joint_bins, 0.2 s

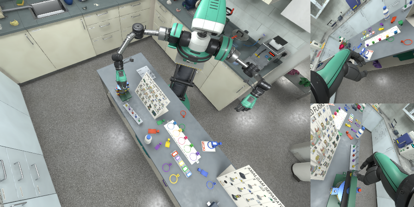R joints 94 83 -93 80 115 -59 -42, 493 -487 228, 0 1 -100, 85 53 1, 8, tips 15 30 124, 15 63 126, 6 44 74, -10 41 66, -21 39 59. L joints 30 72 -1 103 84 -83 -8, 467 401 322, 0 0 -100, -92 39 0, 18, tips 15 -31 124, 23 -64 125, 6 -63 125, -10 -40 66, -22 -39 59. Torso joints 341. Base. Camera 1100 -163 1214, -46 -3 -88, -27 96 10

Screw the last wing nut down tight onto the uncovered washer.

148 104 103 87 163 89 54 21 128 128 128 128 128 128 128 128 128 128 128 128 128 128 128 131 130 126 128 130 128 128 48 128 128 128 128 128 128 128 128 128 128 128 128 128 128 128 126 128 128 128
